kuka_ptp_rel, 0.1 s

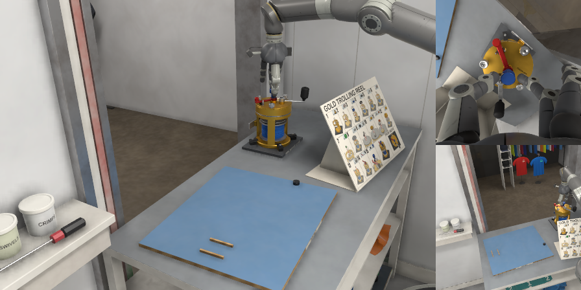R joints -3 64 -30 38 -3 98 10, 809 -91 1042, 0 0 -100, 57 -82 0, 37, tips 0 -31 176, 30 111 168, 0 29 178, -30 113 166. Torso joints 819. Base. Camera 98 1320 1522, 52 -75 -41, -83 -56 -4

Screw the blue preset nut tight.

PTP_REL {A1 0.31, A2 0.04, A3 0.72, A4 -0.30, A5 -0.60, A6 0.06, A7 -11.11}
GRIP(38.1)
SET_index({index_x 0.0, index_y 3.2, index_z -2.7})
SET_ring({ring_x 0.0, ring_y 1.9, ring_z -1.7})
